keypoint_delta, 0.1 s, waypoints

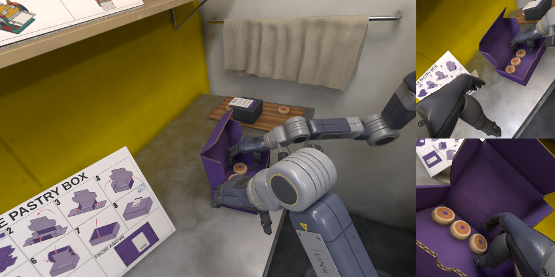R 50 600 608, -33 94 8, -91 -34 23, 65, tips 15 5 124, 23 86 125, 6 85 125, -10 40 66, -21 39 60. L 29 446 300, 0 100 0, 67 0 -74, 96, tips 15 12 123, 21 -106 124, 4 -106 125, -13 -107 122, -28 -104 102. Base. Camera 640, -7 61 79, 99 12 0

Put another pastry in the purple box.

R525437492507501499497499500t500498500i500503500m500504500r500500500l500500500 L501500500i500501500m500501500r500500499l500501500 B500500500
